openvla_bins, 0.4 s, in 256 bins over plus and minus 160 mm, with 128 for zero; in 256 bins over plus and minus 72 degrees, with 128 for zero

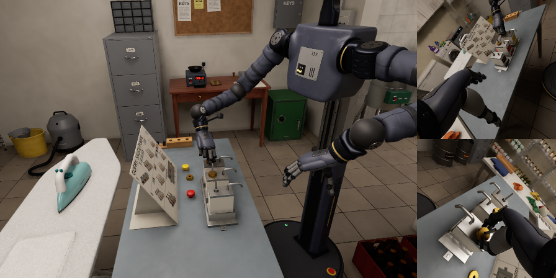R 6 93 1249, 3 88 47, 32 43 -84, 27, tips 15 25 124, 24 67 125, 7 67 125, -10 40 60, -21 39 54. L 288 132 777, 2 89 46, 86 22 -46, 96, tips 15 12 123, 21 -106 124, 4 -106 125, -13 -107 122, -28 -104 102. Base. Camera 807, -2 -89 -46

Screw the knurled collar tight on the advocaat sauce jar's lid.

128 128 128 129 181 156 31 128 133 126 128 126 127 127 126 128 128 129 126 128 129 126 128 128 128 128 128 128 255 128 128 128 128 128 128 128 128 128 128 128 128 128 128 128 128 128 128
